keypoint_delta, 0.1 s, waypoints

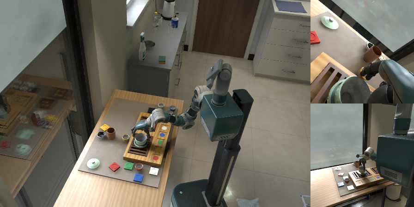R -38 1409 1290, 0 100 0, -98 0 22, 83, tips 15 -2 125, 24 96 126, 6 96 125, -10 40 65, -21 39 59. Base. Camera 1538, 3 66 75, 100 -4 0

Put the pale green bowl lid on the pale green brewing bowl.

R500485499495500503504500501t500501500i500500500m500500500r500500500l500501499 B500500500
